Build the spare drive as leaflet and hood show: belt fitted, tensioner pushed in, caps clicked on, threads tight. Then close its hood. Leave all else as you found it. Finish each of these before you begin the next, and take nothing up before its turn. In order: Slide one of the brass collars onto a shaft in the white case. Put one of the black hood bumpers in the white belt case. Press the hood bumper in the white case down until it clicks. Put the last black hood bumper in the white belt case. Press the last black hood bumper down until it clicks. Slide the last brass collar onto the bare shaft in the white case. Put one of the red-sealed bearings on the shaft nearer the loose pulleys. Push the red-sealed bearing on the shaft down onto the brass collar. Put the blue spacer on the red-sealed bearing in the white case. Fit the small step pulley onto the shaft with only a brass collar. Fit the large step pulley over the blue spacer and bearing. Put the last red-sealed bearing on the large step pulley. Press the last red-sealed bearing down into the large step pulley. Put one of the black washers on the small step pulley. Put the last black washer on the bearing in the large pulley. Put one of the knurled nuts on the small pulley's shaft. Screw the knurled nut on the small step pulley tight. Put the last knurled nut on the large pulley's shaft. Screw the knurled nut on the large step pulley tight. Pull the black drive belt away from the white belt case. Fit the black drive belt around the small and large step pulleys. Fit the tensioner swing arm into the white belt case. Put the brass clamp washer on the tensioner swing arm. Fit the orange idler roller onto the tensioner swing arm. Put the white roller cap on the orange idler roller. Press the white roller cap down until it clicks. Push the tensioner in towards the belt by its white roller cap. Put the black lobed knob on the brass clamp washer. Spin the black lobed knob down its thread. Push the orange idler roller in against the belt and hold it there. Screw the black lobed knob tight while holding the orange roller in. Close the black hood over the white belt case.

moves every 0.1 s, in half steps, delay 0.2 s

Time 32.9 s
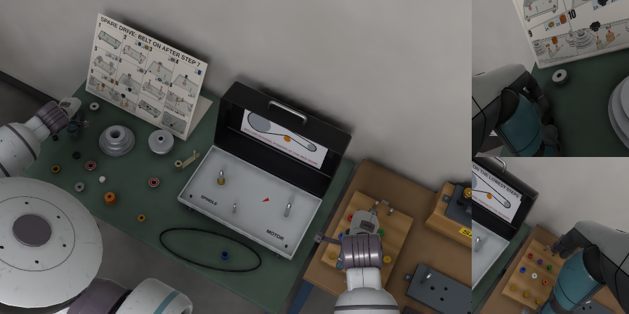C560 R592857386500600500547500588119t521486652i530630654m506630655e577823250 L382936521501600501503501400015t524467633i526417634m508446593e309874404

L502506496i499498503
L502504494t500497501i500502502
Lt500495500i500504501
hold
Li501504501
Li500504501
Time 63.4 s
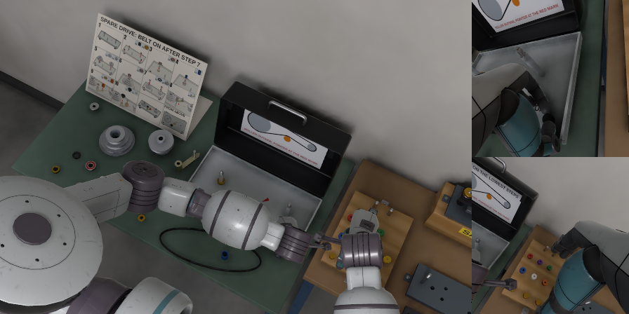C560 R592856386500600500547500588119t521486652i530630654m506630655e577823250 L559927409502599485514485402007t524461631i526423636m509444578e452860424

L501502498t500505502i499500499m500500507
L501490498i500502500m500500507
L501478498t499503502i500502500m500501507
L501474498t500497500i501504500e504484510
L500480500t500495500e505478513
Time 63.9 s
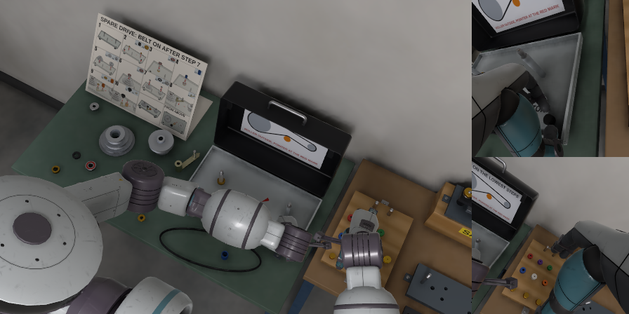C560 R592857386500600500547500588119t521486652i530630654m506630655e577823250 L559926409502599484514484402016t525468633i526418635m509445590e452860424

L499488502i500503500e504484510
Lt500496500
hold
Lt500499499i501503499m500500499
Lt501491495i502512495m500500497
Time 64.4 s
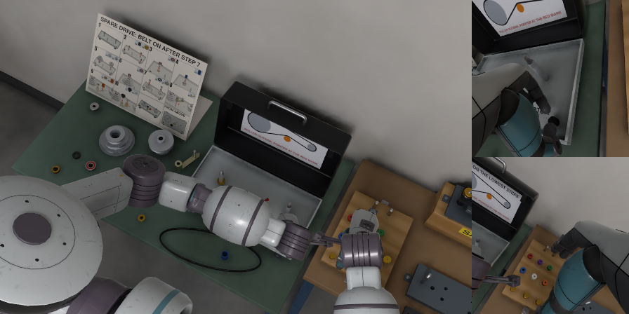C560 R592857386500600500547500588119t521486652i530630654m506630655e577823250 L559922409502599485514485402009t524463633i526422635m509446593e453856426

Lt499500500i500502500m499500500
Lt500498501i500502502
Lt500500503i500501503m500500502
Lt500497501
Lt500495500i501505500
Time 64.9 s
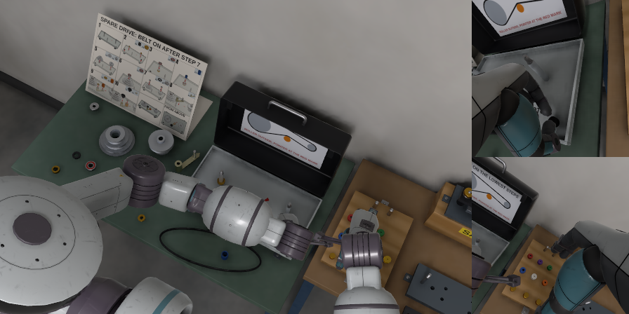C560 R592856386500600500547500588119t521486652i530630654m506630655e577823250 L559922409502599485514485402002t524459633i527428635m508446593e453856426

Lt499495500i500505500
Lt500495500i500504500
Lt500496500
L500502500t500496500
L500510500t500496498i501505498m500500499
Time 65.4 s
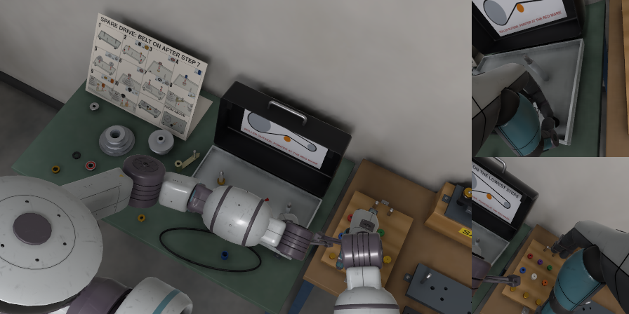C560 R592857386500600500547500588119t521486652i530630654m506630655e577823250 L559922409502599485514485402000t524453634i528434636m509446593e453856426

L498516499t501492495i502509495m500501496
L499520497t501496497i501505497
L500520500t500499499i500502499m500500496
L501526498i500501500m500500496
L499534497t500499500i500500501m500500496
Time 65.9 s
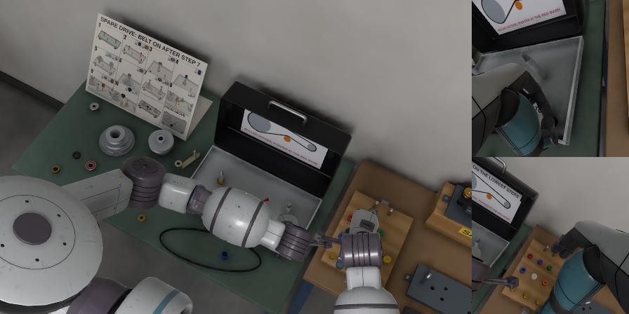C560 R592856386500600500547500588119t521486652i530630654m506630655e577823250 L559924409503599485514485402000t524451633i528436634m509446589e452857425

L499536497t502489495i502508496m500499497
L499538497t504480489i504517490m500499498
Lt504474485i504521486m500499497
L503536497t504474486i503522487m500500496
hold
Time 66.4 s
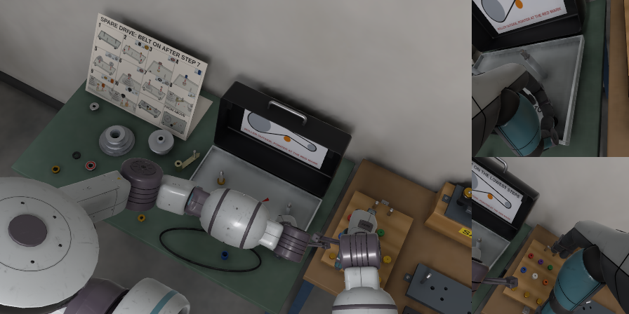C560 R591856386500600500547500588119t521486652i530630654m506630655e577822250 L558925409504599486514485402000t524451630i529437631m509445585e452858425

Lm500499497
Lm500499498
L501528498t504477489i504520489m500499498
L501510498t504479490i504518490e504498500
L501498498t503482491i503516492m500500498e505492504
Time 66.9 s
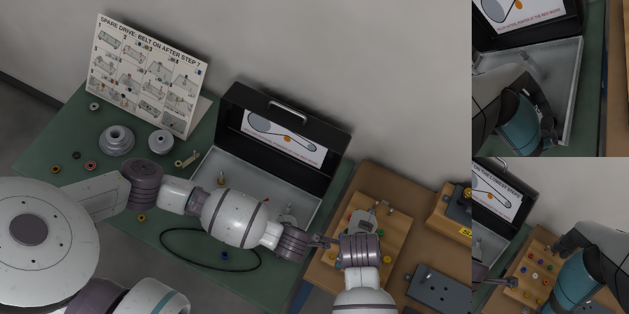C560 R591857386500600499547500588119t521486652i530630654m506630655e577823250 L559925409504599486514485402000t524451630i529437632m509444580e452858425

L501488498t503486493i503512494m500499497
L499484497t502489493i502509494m500500499
Lt501500497i501497498m500502505
L498496499t500512500i499484501m500502512
Lt500516502i498480503m500501509
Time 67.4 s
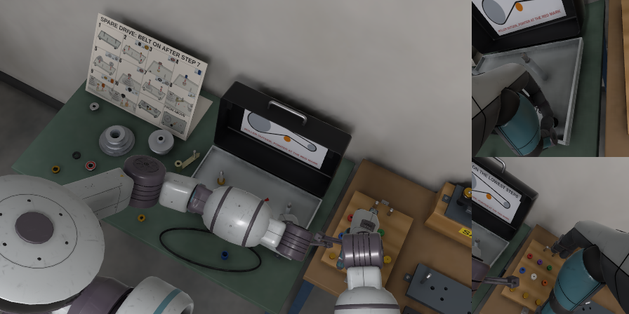C560 R593857386500600500547500588119t521486652i530630654m506630655e577823250 L559923409503599485514485402000t524451632i528437634m509443577e453857426

Li498485503m500500508
Lt500506501i499494501m500500506
L499506497i499500500
L499514497
L499520497t500499500
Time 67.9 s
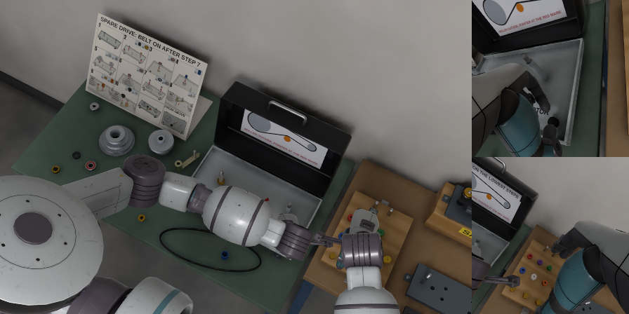C560 R592856386500600500547500588119t521486652i530630654m506630655e577823250 L559922409502599485514485402014t524466633i527417636m509446590e453856426

L500524500i500501500
L500520500
hold
Lt501499500i500501500
Li500502500
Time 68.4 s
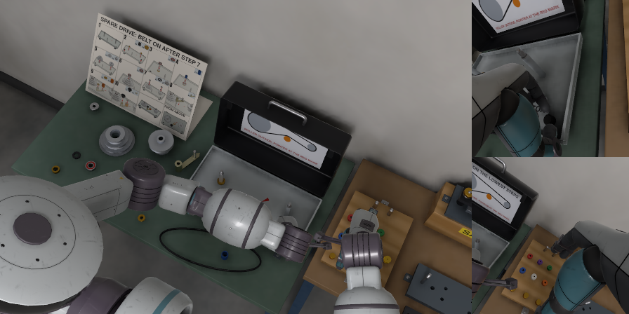C560 R592856386500600500547500588119t521486652i530630654m506630655e577823250 L559927409502599485514485402012t524465633i526419635m509446592e452858425

Lt500496500i500505500
Li501505500
Li501505500
Lt500498500i501505500
Lt500498500i500505500
Lt500497500i499500499
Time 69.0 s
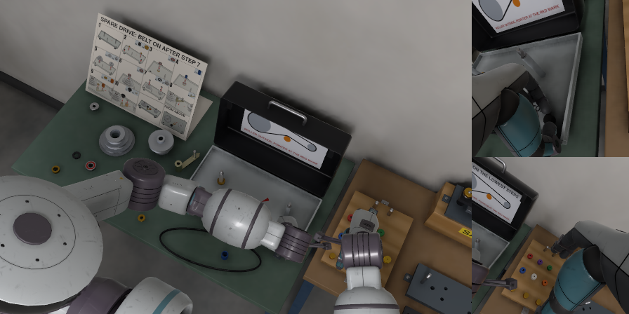C560 R592856386500600500547500588119t521486652i530630654m506630655e577823250 L559926409502599485514485402006t524461633i527424636m509446592e452858425

Lt500499500i500499499
Lt501495498i501507497m500500499
Lt502490495i503514494m500500496
Lt502485493i504518491
L501498498t502485492m500500496
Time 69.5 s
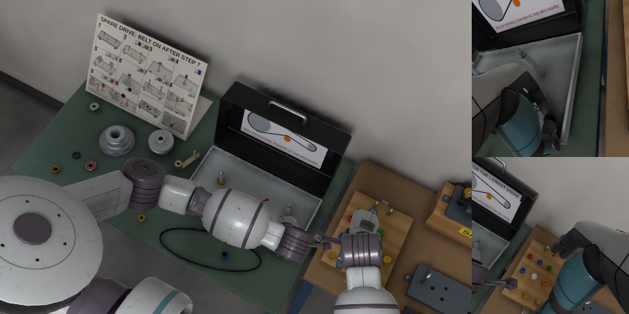C560 R592857386500600500547500588119t521486652i530630654m506630655e577823250 L559926409502599485514485402003t524459633i527426636m509446592e452858425

L503492499t501484492i501518490m500500496
Lm500500496
Lt502483491m500500496
Lm500500496
hold
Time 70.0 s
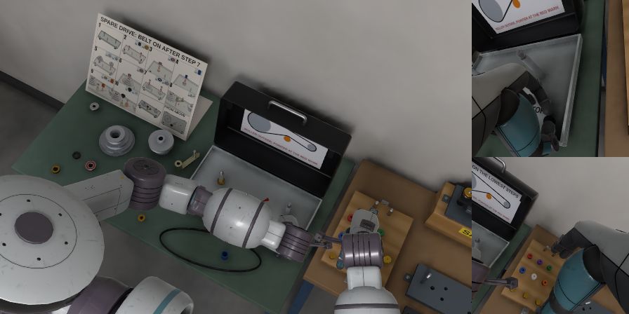C560 R593857387500600500547500588119t521486652i530630654m506630655e577823250 L559926409502599485514485402002t522459634i528427637m509446585e452858425

Lt505483491m500500496
Lt502491496i501509495m500500499
L498498495t499500500i501500500m500500502
Li500499500
Lt498501500
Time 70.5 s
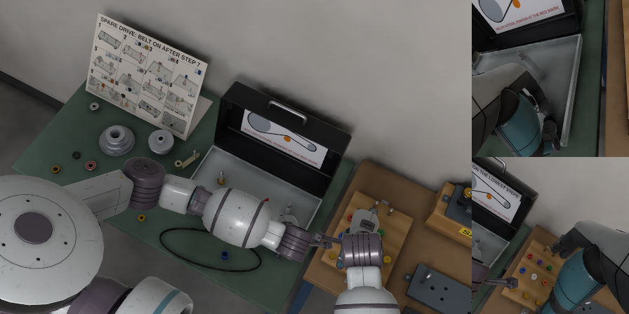C560 R592857386500600500547500588119t521486652i530630654m506630655e577823250 L559926409502599485514485402002t524459634i527427637m509446581e452858425

Lt499502500i499499500
Lt500503500
Lt500506500i500495499
Lt501505499i499492498m500500505
Lt501502499m500500507
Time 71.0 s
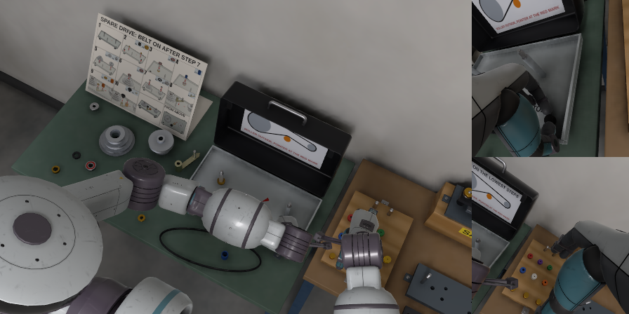C560 R592857386500600500547500588119t521486652i530630654m506630655e577823250 L559926409502599485514485402006t523461634i527425637m509446583e452858425

Li499498499m500500507
L497492503500502500500i500501500m500500505
L487466505500512500500i500502500
L474442511499522502500t500503500i499498500e472470551
L452436517501532503500t501507501i499494500e452464569
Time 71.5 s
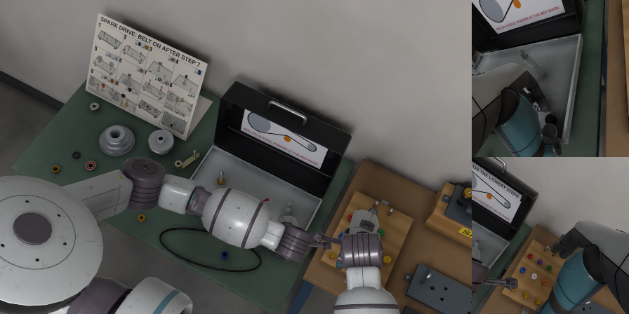C560 R592857386500600500547500588119t521486652i530630654m506630655e577823250 L558925409502599485513485402011t524464633i526419635m509446592e452858425

L434446524501538503500i499494500e431468578
L419458527501540503500t500504500e415472580
L416464530501540503500e410470577
L413470531501540503500e405468573
L413474531499542502500e401468567
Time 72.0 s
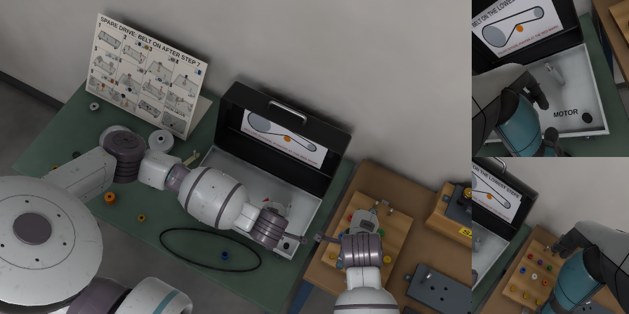C560 R592857386500600500547500588119t521486652i530630654m506630655e576823250 L543911414497599487484486402021t524471633i525413635m509446592e439851442

L413478533499542502500e396466563
L411480532501540503500e393464555
L408482533502540501500e389462549
L408482533500540500500e384458545
L408486533499540502500e380458539
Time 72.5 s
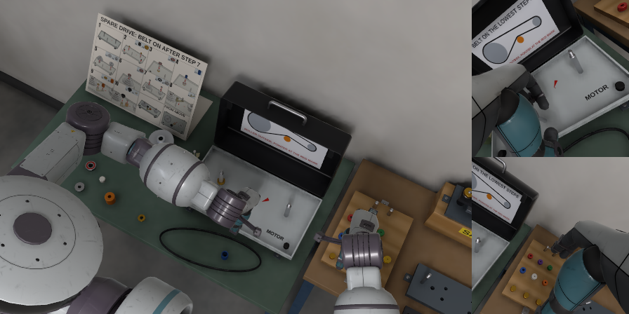C560 R592857386500600500547500588119t521486652i530630654m506630655e576823250 L521905422491599491451488414021t524471633i525413635m509446592e414842458

L407488535500540500500e379458532
L409488536500540500500e373456523
L407490537500540500500e370454516
L406490539501540498500e368452506
L405494541501540498500e366452499
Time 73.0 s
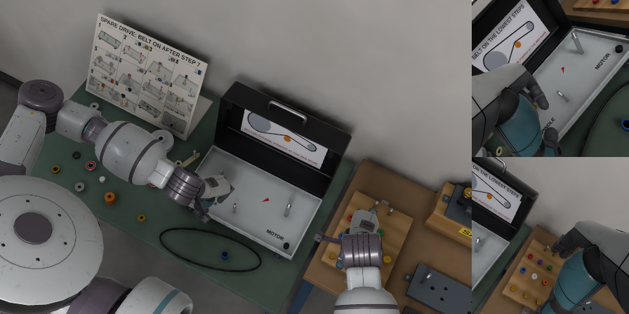C560 R592857386500600500547500588119t521486652i530630654m506630655e576823250 L498901431489599496424489436021t524471633i525413635m509446592e384832468

L403500540500540500500e368452491
L404498543500540500500e372448484
L403500542499540497500e375446477
L403504542499540497500e380448470
L402506544499540497500e389448465
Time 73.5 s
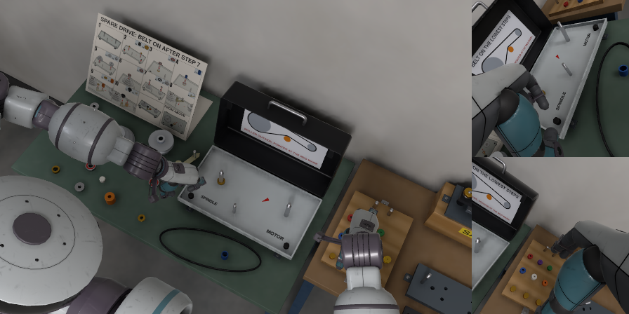C560 R592856386500600500547500588119t521486652i530630654m506630655e576823250 L477900441489599501407491463021t524471633i525413635m509446592e351819467

L401506546499540497500e399446462
L399512545498540499500
L399512545498538499500
L404512543498538499500e433454464
L405514541498536499500e442464463
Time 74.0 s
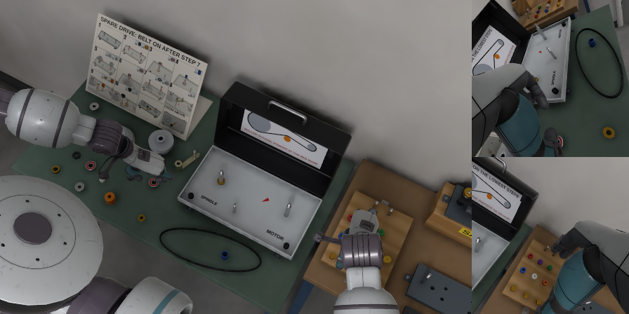C560 R592857386500600500547500588119t521486652i530630654m506630655e576823250 L450902452493600505400493502021t524471633i525413635m509446592e323807459

L405514541498536499500e448478463
L403516540496536500500
L400518539496538500500
L396518541496540500500
L393522540496540500500
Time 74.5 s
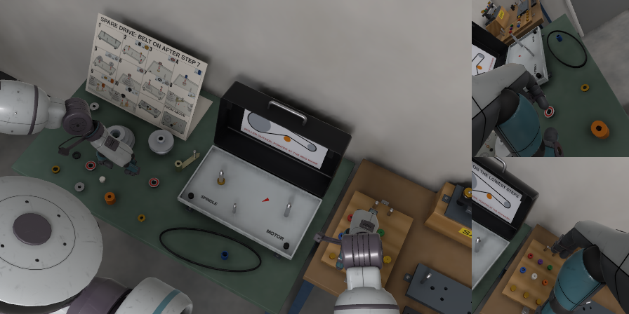C560 R592857386500600500547500588119t521486652i530630654m506630655e577823250 L426905462497600505406495533021t524471633i525413635m509446592e307800449

L393522540496540500500e477502477
L391524537496540500500e483500484
L391524539496540500500e489500489
L390532537495540502500e497506497
L393530538497540503500e502506501
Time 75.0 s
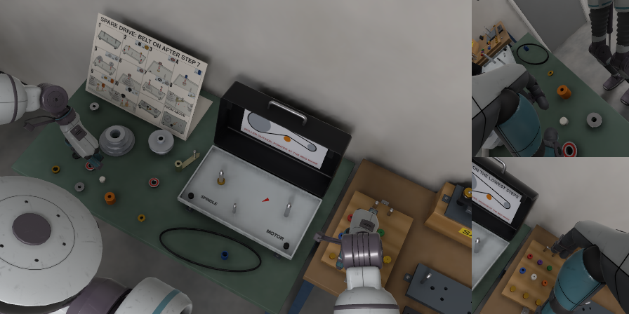C560 R592857386500600500547500588119t521486652i530630654m506630655e576823250 L399909472501600503423498564021t524471633i525413635m509446592e298801441

L407538531496536505500e510510508
L427540524496532505500e515512515
L456530517498520504500
hold
L497502503
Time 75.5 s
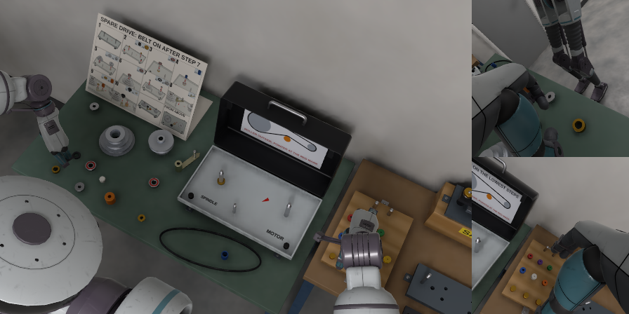C560 R592856386500600500547500588119t521486652i530630654m506630655e577823250 L378917479502600500444501583021t524471633i525413635m509446592e298803441

hold
L498502499499500502500
L497508497
L490528487
L483548478
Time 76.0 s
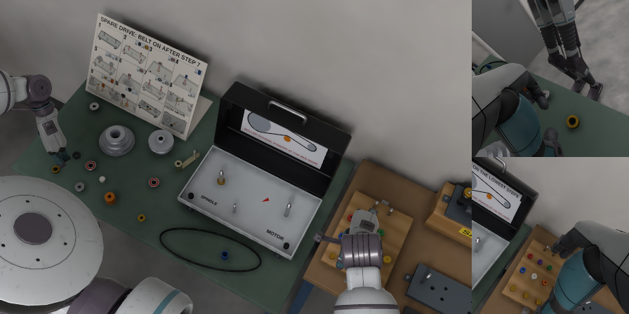C560 R592857386500600500547500588119t521486652i530630654m506630655e577823250 L376919480500600500447500585021t524471633i525413635m509446592e299803442

L478560474
L481558477
L488548486
L496538494
L500532500e516508513
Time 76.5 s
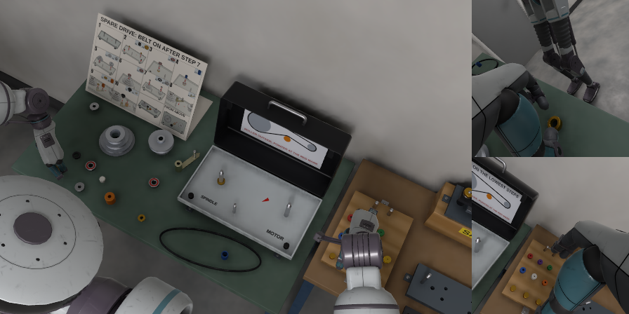C560 R592857386500600500547500588119t521486652i530630654m506630655e577823250 L371931475500600500447500585021t524471633i525413635m509446592e299807441

L501526498
L499514502i500499501
hold
Lt500501501
Li499498503
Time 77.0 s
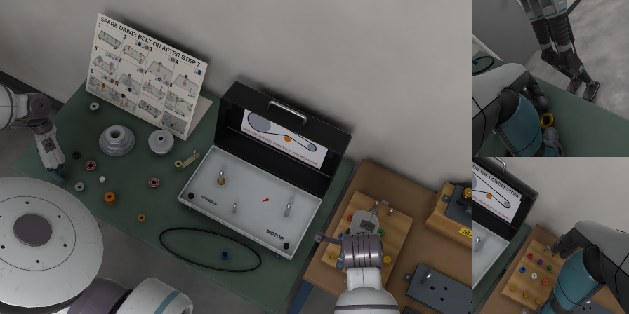C560 R592857386500600500547500588119t521486652i530630654m506630655e577823250 L371936474500600500447500585021t524471633i525414633m509446592e302808443

Li499497503
L497510501
L497508501t500500501i499498503
Lt500496501i500502502
Li500503502
Lt500495500i500504501
L497508503
Li500504501
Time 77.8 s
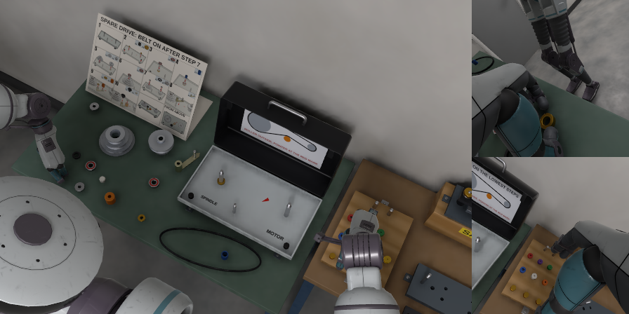C560 R592857386500600500547500588119t521486652i530630654m506630655e577823250 L371936474500600500447500585018t524469633i525415634m509446592e302808443

hold
Lt500498500i500503501
Lt500498500i500503501
Lt500497500i500503501
Lt500502500i500500501
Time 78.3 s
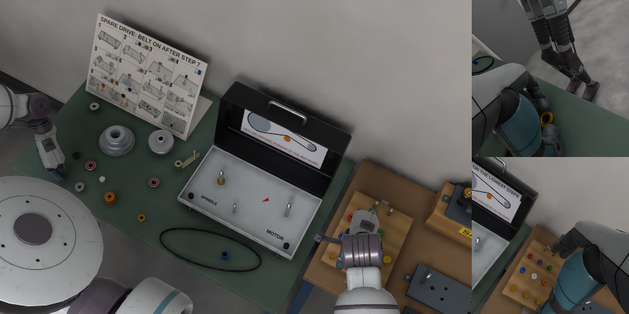C560 R592857386500600500547500588119t521486652i530630654m506630655e577823250 L371936474500600500447500585011t524465633i526420634m509446592e302808443

Lt501499500i500500501
Lt501496499i501503500m500500497
Lt501493498i501506499m500501496
hold
Lt501493498i501507498m500500496
Lm500500496
Lm500500496
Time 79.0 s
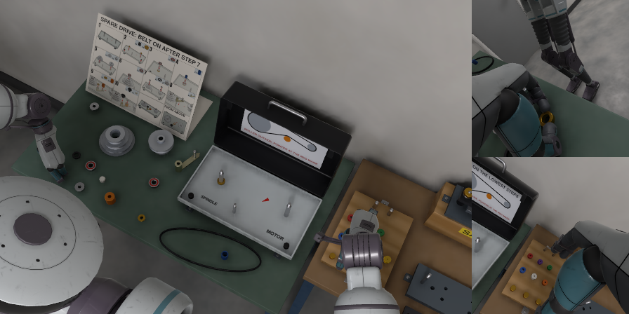C560 R592857386500600500547500588119t521486652i530630654m506630655e577823250 L371936474500600500447500585009t524463632i527422634m509447589e302808443

Lm500500496
hold
L497502501m500500496
L499490502
L512476498500502500500
